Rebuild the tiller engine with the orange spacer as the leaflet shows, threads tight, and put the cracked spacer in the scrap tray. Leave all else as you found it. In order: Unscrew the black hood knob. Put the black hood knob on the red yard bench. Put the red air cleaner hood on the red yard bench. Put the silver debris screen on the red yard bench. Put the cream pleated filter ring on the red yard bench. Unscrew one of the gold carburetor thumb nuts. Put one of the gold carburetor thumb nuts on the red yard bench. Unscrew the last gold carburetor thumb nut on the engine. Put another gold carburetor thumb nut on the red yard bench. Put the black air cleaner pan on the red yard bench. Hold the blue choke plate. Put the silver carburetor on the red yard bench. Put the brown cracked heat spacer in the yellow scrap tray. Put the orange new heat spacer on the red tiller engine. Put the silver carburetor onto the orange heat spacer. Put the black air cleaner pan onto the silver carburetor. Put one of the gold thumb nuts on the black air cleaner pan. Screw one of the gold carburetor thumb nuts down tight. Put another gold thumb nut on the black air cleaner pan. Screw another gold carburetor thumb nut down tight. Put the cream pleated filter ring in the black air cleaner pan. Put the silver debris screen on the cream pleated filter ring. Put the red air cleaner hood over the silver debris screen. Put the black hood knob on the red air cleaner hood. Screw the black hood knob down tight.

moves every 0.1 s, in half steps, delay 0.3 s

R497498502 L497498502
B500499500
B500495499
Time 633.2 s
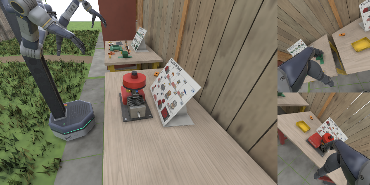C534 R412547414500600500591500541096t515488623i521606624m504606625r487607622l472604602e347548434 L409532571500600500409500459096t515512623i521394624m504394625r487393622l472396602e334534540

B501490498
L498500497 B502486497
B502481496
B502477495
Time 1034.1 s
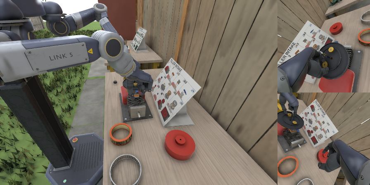C534 R500569352500600500580500560021t514521625i516572625m507543574r490541566l478539560e424517280 L492594436499600501415499552009t516469624i515434625m507456569r491460561l479461555e433503507

L497500499499458498500
L498500501500438500500t500501500m500500501r500500501l500500501e510554505
L501498502500420500500
L500496500499406498500m500500501e543546460
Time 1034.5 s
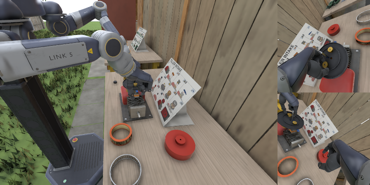C534 R500569352500600500580500560021t514521625i516572625m507543574r490541566l478539560e424517280 L492594436500600500414499552014t516473624i515432625m507456569r491460561l479461555e433503506

L499498498501394497500e559534433
L499498498502386499500t500501500m500500502r500500502l500500501e565536413
L497500499501382502500t500502500i500499500l500500502e559536410
L496500500501388502500t499497501i500504500m500500504r499500504l500500503
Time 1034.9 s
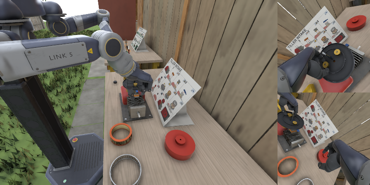C534 R500569352500600500580500560021t514521625i516573625m507543574r490541566l478539560e424517281 L492594436499600499400499497014t516473624i515432625m507456570r491460562l479461556e438514504

L496500500503406501500t499497501e533532426
L494500502501444502500t500496500i500504500
L496498500501506502500i500502500
L497500502500560500500t501492498i501508498m500500498r500500498l500500499e485478540
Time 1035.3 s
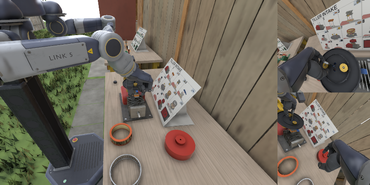C534 R500569352500600500580500560021t514521625i516572625m507543574r490541566l478539560e424517281 L493594436501600499437500422015t515474624i515432625m507456572r490460565l479461558e449522486

L498500504500596500500t501486496i502514496m500500497r500500497l501500497
L497498502500612500500t501484495i503516495m500500497e455462581
L496498500500618500500t501483495i503516495m500500497r500500497l501499497
L496498500500614500500t500484495m500500497r500500497e438468581
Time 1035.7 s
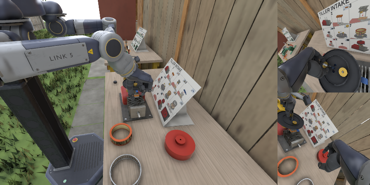C534 R500569352500600500580500560021t514521625i516572625m507543574r490541566l478539560e424517281 L492594436500600500439500421010t516471624i515436625m507456574r490460566l478461559e450522485

L496498500500600500500m500500497r500500497l500500498
L496500500498590501500m500500497r500500497l500500498e458462539
L496500500498578501500
L496498500497560499500m500500497r500499497l500499498e489454498
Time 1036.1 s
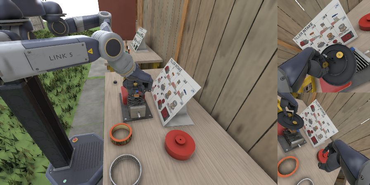C534 R500569352500600500580500560021t514521625i516572625m507543574r490541566l478539560e424517280 L492594436500600501400500494008t516469624i516436625m507456570r490460562l479460556e439514503

L497498502497546499500
L497498502500538500500t502486496m500500497r500499498l500499498e498484497
L498498501500522500500
hold
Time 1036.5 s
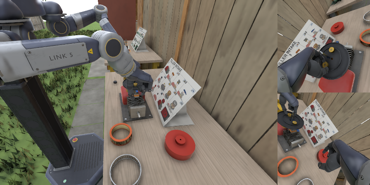C534 R500569352500600500580500560021t514521625i516572625m507543574r490541566l478539560e424517280 L492594436500600501413499550008t514468624i516436625m507456566r490460559l478459553e433505507

Lm500499499r500499499
hold
Lt501490498i501511497
L496498500500498500500t500497499i500503499m500501500e502494496
